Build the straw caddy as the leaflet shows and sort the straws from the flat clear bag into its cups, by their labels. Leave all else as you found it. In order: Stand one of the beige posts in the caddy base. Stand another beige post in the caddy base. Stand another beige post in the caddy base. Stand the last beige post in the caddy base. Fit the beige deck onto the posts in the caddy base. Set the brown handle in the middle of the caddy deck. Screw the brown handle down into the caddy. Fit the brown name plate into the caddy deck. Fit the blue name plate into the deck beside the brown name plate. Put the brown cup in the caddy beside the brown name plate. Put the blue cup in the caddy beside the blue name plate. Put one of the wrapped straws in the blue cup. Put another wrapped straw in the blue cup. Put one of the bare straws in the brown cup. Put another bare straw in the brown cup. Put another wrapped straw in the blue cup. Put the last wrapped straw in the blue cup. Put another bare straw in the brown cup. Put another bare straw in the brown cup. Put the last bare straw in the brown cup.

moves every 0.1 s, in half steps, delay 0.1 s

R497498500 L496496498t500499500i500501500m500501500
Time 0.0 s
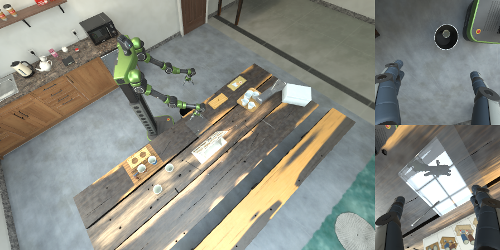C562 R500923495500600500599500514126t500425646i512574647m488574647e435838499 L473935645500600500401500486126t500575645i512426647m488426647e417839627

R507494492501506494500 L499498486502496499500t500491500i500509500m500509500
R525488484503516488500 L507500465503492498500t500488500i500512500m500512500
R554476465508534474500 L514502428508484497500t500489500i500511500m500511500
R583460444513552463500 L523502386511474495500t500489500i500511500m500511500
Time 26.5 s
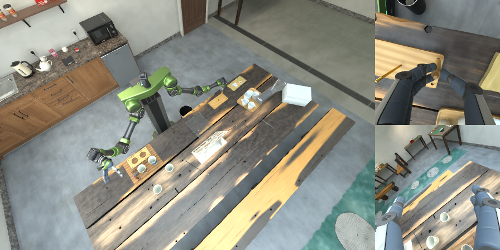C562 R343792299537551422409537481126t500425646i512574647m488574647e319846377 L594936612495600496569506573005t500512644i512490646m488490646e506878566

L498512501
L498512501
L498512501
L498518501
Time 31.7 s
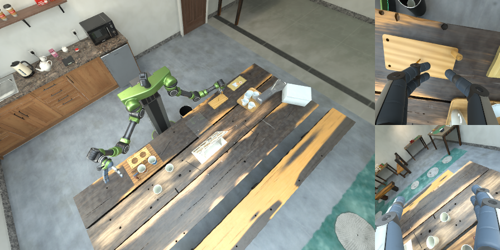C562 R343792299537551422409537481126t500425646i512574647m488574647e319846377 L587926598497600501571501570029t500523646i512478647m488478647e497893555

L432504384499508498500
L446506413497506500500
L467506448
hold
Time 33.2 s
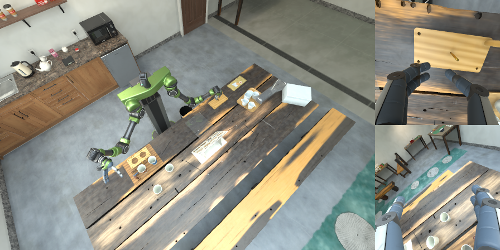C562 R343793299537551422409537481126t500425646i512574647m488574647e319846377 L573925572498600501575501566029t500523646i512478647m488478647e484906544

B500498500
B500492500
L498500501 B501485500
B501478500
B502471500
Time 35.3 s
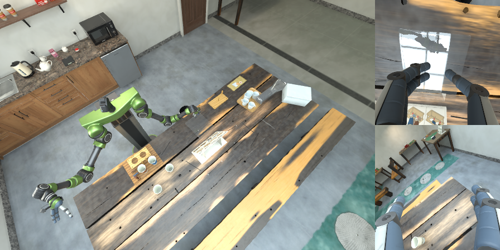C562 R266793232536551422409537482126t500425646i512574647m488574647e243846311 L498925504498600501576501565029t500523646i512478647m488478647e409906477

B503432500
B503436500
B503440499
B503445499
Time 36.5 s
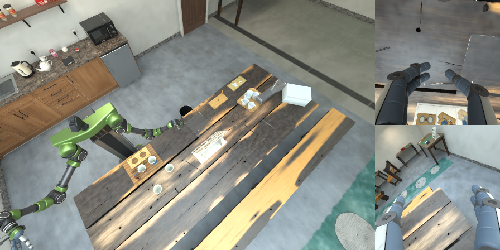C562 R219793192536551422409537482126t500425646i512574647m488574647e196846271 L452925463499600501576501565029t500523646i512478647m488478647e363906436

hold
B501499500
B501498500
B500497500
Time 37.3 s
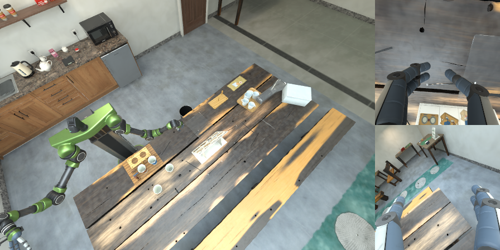C562 R217793191536551422409537482126t500425646i512574647m488574647e194846269 L450925462498600501576501565029t500523646i512478647m488478647e361906434

B501493500
B501492500
B500491500
B500490500
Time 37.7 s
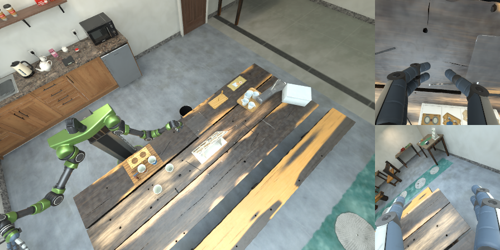C562 R215792189536551422409537482126t500425646i512574647m488574647e192846267 L448926460498600501576501565029t500523646i512478647m488478647e359906432

B501490500
B501489500
B500489500
B500489500
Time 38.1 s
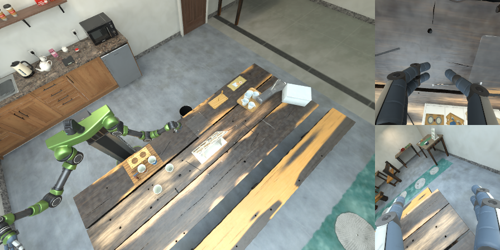C562 R211792186536551422409537482126t500425646i512574647m488574647e189846264 L445925457498600501576501565029t500523646i512478647m488478647e355906429

B501489499
B501489499
B500489500
B500489500
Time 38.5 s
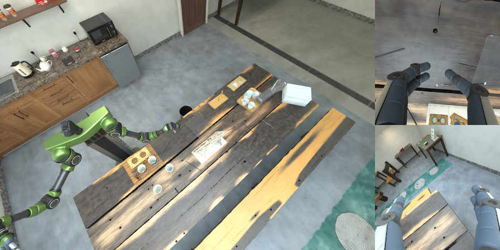C562 R208792183536551422409537482126t500425646i512574647m488574647e185846262 L441926453498600501576501565029t500523646i512478647m488478647e352906426

B501488500
B501489500
B500489500
B500490500
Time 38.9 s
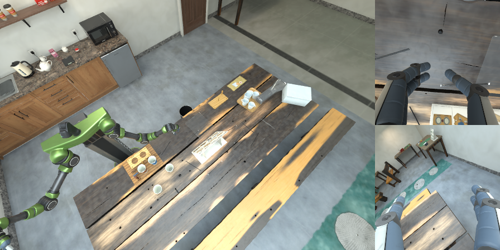C562 R204792180536551422409537482126t500425646i512574647m488574647e181846258 L438925451498600501576501565029t500523646i512478647m488478647e348906423

B501490500
B501491500
B500492500
B500493500
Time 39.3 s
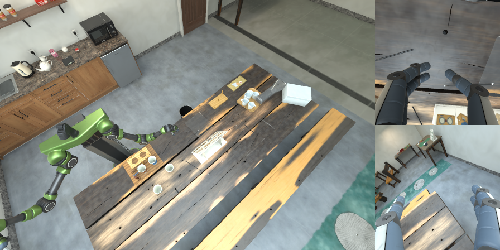C562 R201793177536551422409537482126t500425646i512574647m488574647e178846256 L435925448498600501576501565029t500523646i512478647m488478647e345906421

B500493500
B501494500
B500495500
B500496500
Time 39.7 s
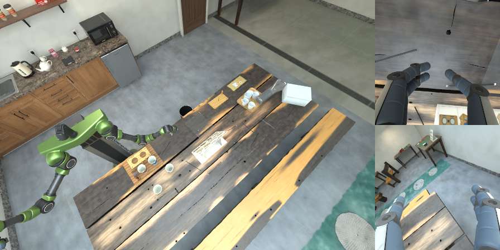C562 R199793175536551422409537482126t500425646i512574647m488574647e176846254 L432925446498600501576501565029t500523646i512478647m488478647e343906419

B500497500
B501498500
hold
hold
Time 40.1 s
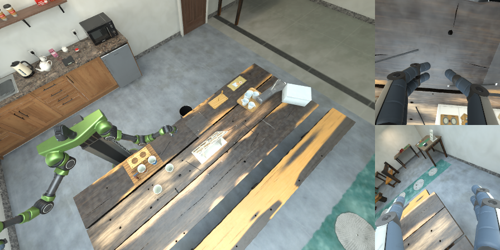C562 R198793174536551422409537482126t500425646i512574647m488574647e175846253 L431925445498600501576501565029t500523646i512478647m488478647e342906418

hold
hold
hold
hold
hold
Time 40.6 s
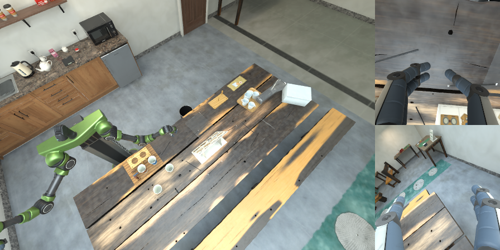C562 R198793174536551422409537482126t500425646i512574647m488574647e175846253 L431926445498600501576501565029t500523646i512478647m488478647e342906418

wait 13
R500490503e502492499 L498492501e500492500
R500474503e502476499 L500476503e500476500
R500454503e502456499 L500456503e502458499
R498438504e502440499 L500438503e504446499
R498434504e500436497 L498434501e504442499
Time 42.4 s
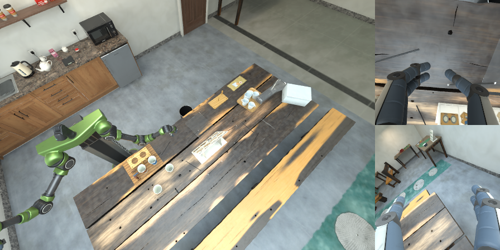C562 R198789174536551422409537482126t500425646i512574647m488574647e175843253 L431922445498600501576501565029t500523646i512478647m488478647e342903418

R498434504e500438497 L498436501e504442499
R500440503e502442499 L498442501e502444499
R500446503e503446500 L501446502e500444500
R500458503e504458502 L500458503e496448498
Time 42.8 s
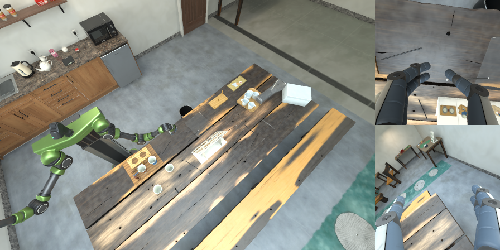C562 R198779174536551422409537482126t500425646i512574647m488574647e175833253 L431912445498600501576501565029t500523646i512478647m488478647e343894418

hold
L498490501
hold
R498496501
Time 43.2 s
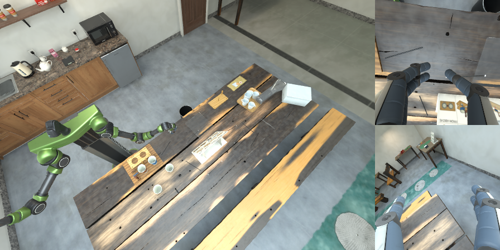C562 R198774174536551422409537482126t500425646i512574647m488574647e175828253 L431907445498600501576501565029t500523646i512478647m488478647e342887418

hold
L500498503
hold
L490500493
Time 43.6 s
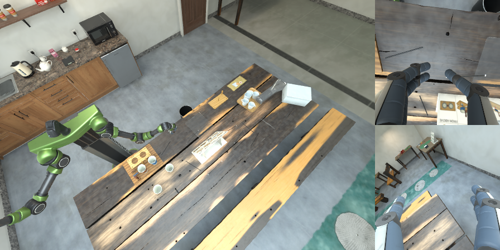C562 R198774174536551422409537482126t500425646i512574647m488574647e175828253 L431907445498600501576501565029t500523646i512478647m488478647e342887418

L475504476501500502500
L447508447502498503500
L417514420504496505500
L390516397506496505500
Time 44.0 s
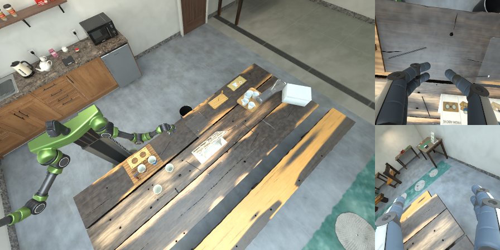C562 R198774174536551422409537482126t500425646i512574647m488574647e175828253 L427908440498600502576501565029t500523646i512478647m488478647e340889416

L376518385
L371518381505498504500
L371518381501500504500
L369518382
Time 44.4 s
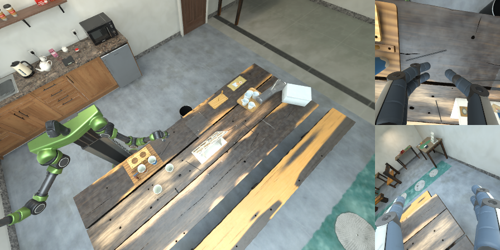C562 R198774174536551422409537482126t500425646i512574647m488574647e175828253 L410910424496600504575500566029t500523646i512478647m488478647e324896409

L366518385
L366518388498500501500
L364520389496502501500
L364524392493506500500
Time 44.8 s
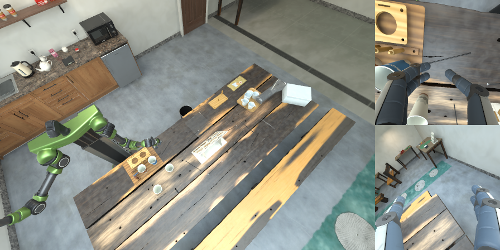C562 R198774174536551422409537482126t500425646i512574647m488574647e175828253 L389913405495600505575500566029t500523646i512478647m488478647e305901405

L363530397488508501500
L376540412490508500500
L398552431494504495500
L431554456497502492500
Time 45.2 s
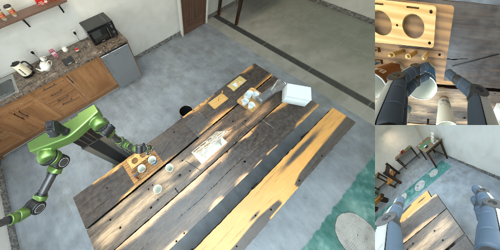C562 R198774174536551422409537482126t500425646i512574647m488574647e175828253 L365918387497600501578502563029t500523646i512478647m488478647e287901411

L462548478
L485532493498500497500
L496518498
hold
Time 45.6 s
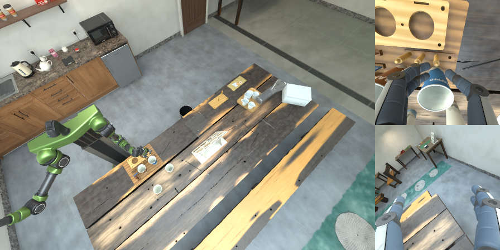C562 R198774174536551422409537482126t500425646i512574647m488574647e175828253 L358925383500600501578500563029t500523646i512478647m488478647e279900418

hold
hold
L500504503
L501520504
L501540504
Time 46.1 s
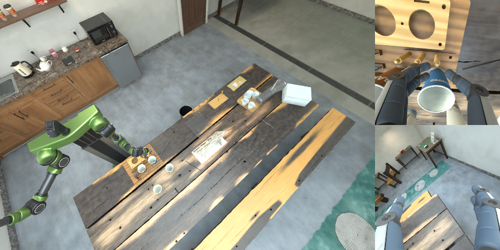C562 R198774174536551422409537482126t500425646i512574647m488574647e175828253 L358926382500600500578500563029t500523646i512478647m488478647e278900418

L501558504
L500566503
L500556503
L500540503
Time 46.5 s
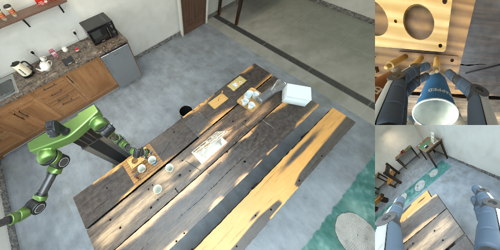C562 R198774174536551422409537482126t500425646i512574647m488574647e175828253 L358935383500600500578500563029t500523646i512478647m488478647e276899419

hold
L501510502
hold
Lt500495500i500505500m500505500
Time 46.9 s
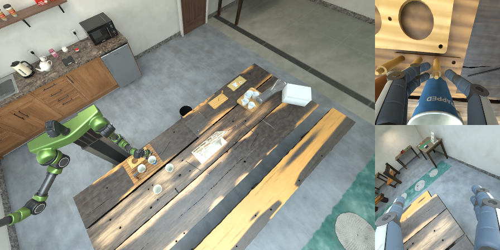C562 R198774174536551422409537482126t500425646i512574647m488574647e175828253 L358939382500600500578500563029t500523646i512478647m488478647e275899420

Li500506500m500506500
Lt500495500i500506500m500506500
Lt500495500i500506500m500506500
Lt500495500i500506500m500506500
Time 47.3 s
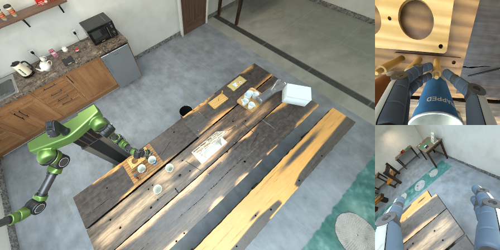C562 R198774174536551422409537482126t500425646i512574647m488574647e175828253 L359939382500600500578500563019t500519646i512483647m488483647e275899420

Lt500495500i500506500m500506500
Lt500494500i500506500m500506500
Lt500495498i500504498m500504498
Lt500487494i500511495m500511495
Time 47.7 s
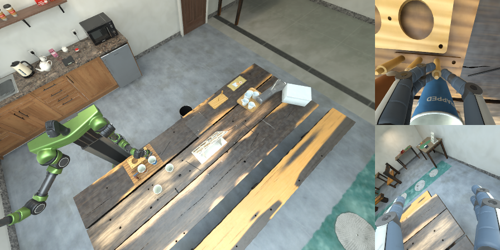C562 R198774174536551422409537482126t500425646i512574647m488574647e175828253 L359939382500600500578500563009t500514647i512488648m488488648e275899420

Lt500479488i500517491m500517491
Lt500477487i500519491m500519491
Lt500478488
Li500520491
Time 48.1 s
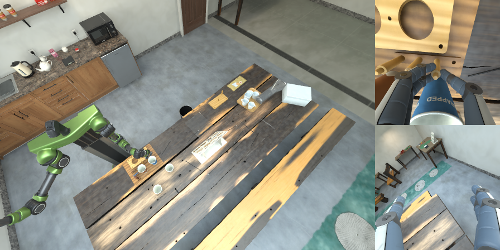C562 R198774174536551422409537482126t500425646i512574647m488574647e175828253 L359939382500600500578500563006t500512644i512489647m488489646e275899420

hold
Lt500479489
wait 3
L501482504
L503462508501502502500
L518432531503508508500
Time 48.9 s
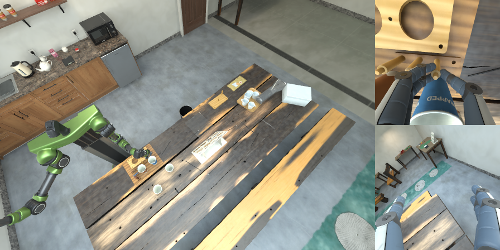C562 R198774174536551422409537482126t500425646i512574647m488574647e175828253 L358939382500600500578500563006t500512644i512489647m488490646e275899420

L539416560508512514500
L575424589515508514500
L607450605519500509500
L632476609518492504500
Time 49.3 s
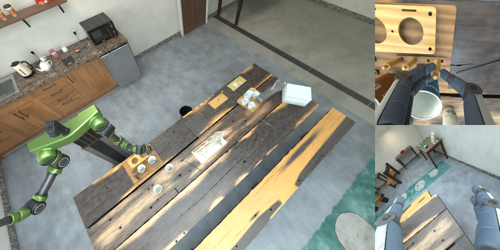C562 R198774174536551422409537482126t500425646i512574647m488574647e175828253 L365926391494600505581502559006t500512644i512489647m488490646e280900414

L645494610514490502500
L651500608508492501500
L654504605503496500500
L656504604499498498500
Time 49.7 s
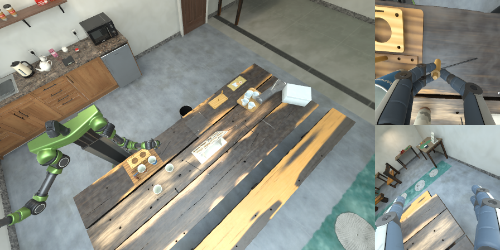C562 R198774174536551422409537482126t500425646i512574647m488574647e175828253 L388924408491599511578500563006t500512644i512489647m488490646e298901407

L657506603
L656506604498498497500
L654506608496498495500
L652504609492500493500
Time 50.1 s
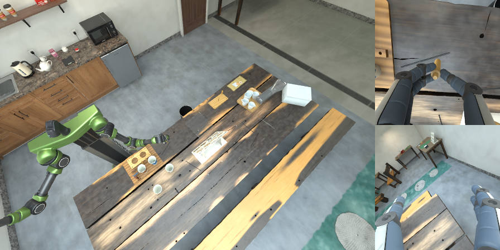C562 R198774174536551422409537482126t500425646i512574647m488574647e175828253 L410925422491599510577501563006t500512644i512489647m488490646e320898407

L650502611489502491500
L647502606486504488500
L638500600488504487500
L610500583491504487500
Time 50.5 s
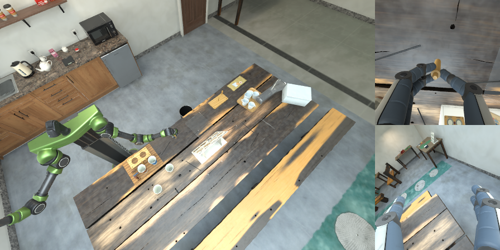C562 R198774174536551422409537482126t500425646i512574647m488574647e175828253 L437926441495600504578502563006t500512644i512489647m488490646e341888414

L579498561493502490500
L546500536
hold
L506500505
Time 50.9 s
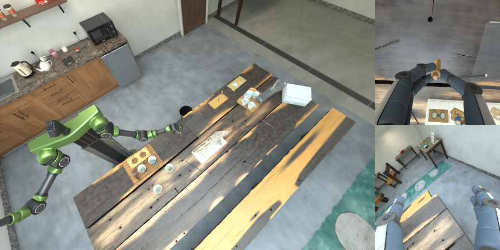C562 R198774174536551422409537482126t500425646i512574647m488574647e175828253 L450926450499600500579501562006t500512644i512489647m488490646e353879421

L501498502500500497500t500480490i500521490
hold
hold
L498500501 B500501500
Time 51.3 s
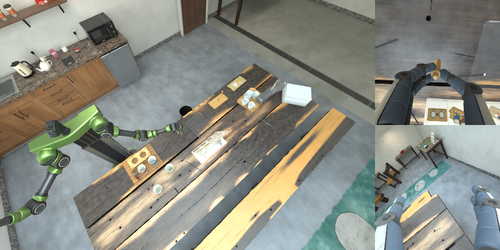C562 R198774174536551422409537482126t500425646i512574647m488574647e175828253 L451926451500600500579500562006t500512644i512489647m488490646e353878421

B500505500
B500510500
B499516500
B499522500
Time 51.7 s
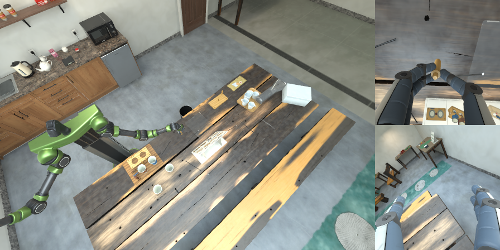C562 R199774175536551422409537482126t500425646i512574647m488574647e177828254 L452925451500600500579500562006t500512644i512489647m488490646e355879422

B499528500
B499533500
B498538500
B498543500
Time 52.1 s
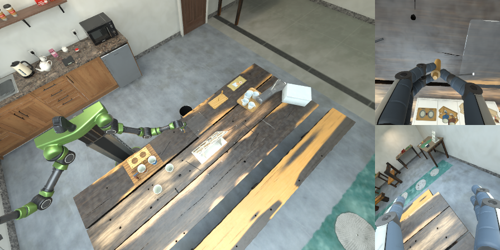C562 R209774184536551422409537482126t500425646i512574647m488574647e185828261 L462926460500600500579500562006t500512644i512489647m488490646e363879429

B498548500
B497552500
B497556500
B497560500
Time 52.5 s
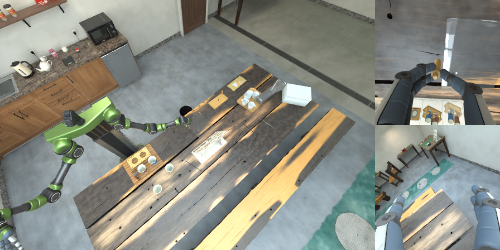C562 R224774197536551422409537482126t500425646i512574647m488574647e199828274 L477925473500600500579500562006t500512644i512489647m488490646e377879442

B497563500
B497566500
B497569500
B497572500
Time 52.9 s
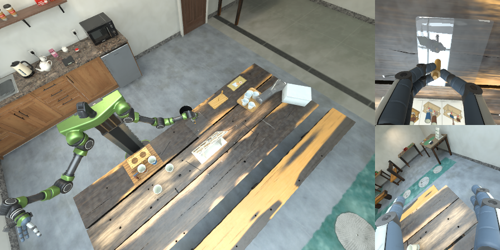C562 R241774212536551422409537482126t500425646i512574647m488574647e219828291 L494926488500600500579500562006t500512644i512489647m488490646e397879459

B497574500
B497575500
B496576500
B496577500
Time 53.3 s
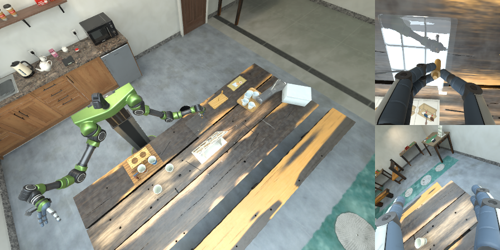C562 R268774234536551422409537482126t500425646i512574647m488574647e242828310 L520926510500600500579500562006t500512644i512489647m488490646e420879479

B497577500
B497577500
B496576500
B496575500
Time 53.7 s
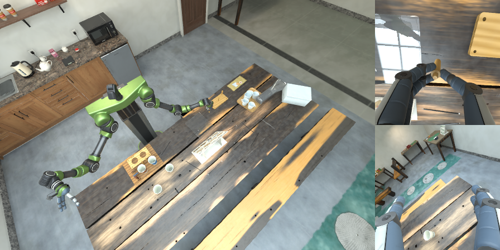C562 R292774255536551422409537482126t500425646i512574647m488574647e266828331 L545926531500600500579500562006t500512644i512489647m488490646e444879499

B497573500
Li500522489 B497572500
B497569500
B497567500
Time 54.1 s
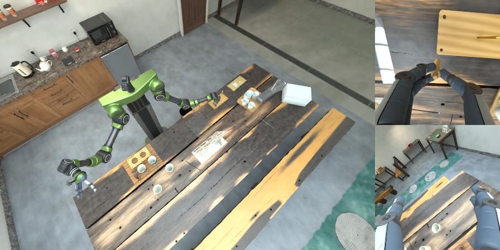C562 R315774275536551422409537482126t500425646i512574647m488574647e289828351 L568926551500600500579500562006t500512644i512489647m488490646e467879519

B497563500
B497560500
B497556500
B498552500
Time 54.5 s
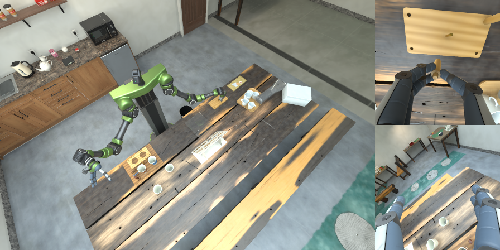C562 R332774290536551422409537482126t500425646i512574647m488574647e309828368 L585926566500600500579500562006t500512644i512489647m488490646e487879537

B498548500
B498543500
B498538500
B499533500
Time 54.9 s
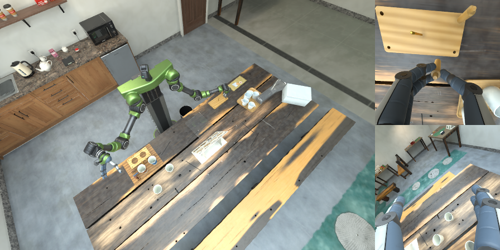C562 R349774305536551422409537482126t500425646i512574647m488574647e324828382 L602926581500600500579500562006t500512644i512489647m488490646e503879550

B499528500
B499522500
B499516500
B500511500
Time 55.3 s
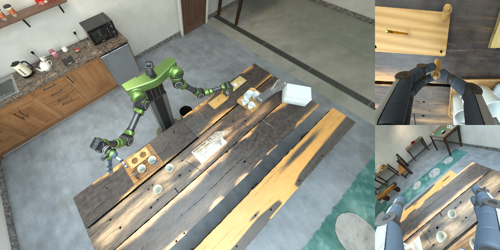C562 R358774312536551422409537482126t500425646i512574647m488574647e333828389 L610926588500600500579501562006t500512644i512489647m488490646e512879558

hold
Lt500481491
hold
hold
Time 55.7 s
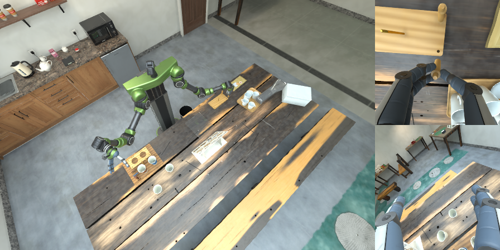C562 R359774313536551422409537482126t500425646i512574647m488574647e336828391 L612926589500600500579500562006t500512644i512489646m488490646e514879559

hold
hold
hold
hold
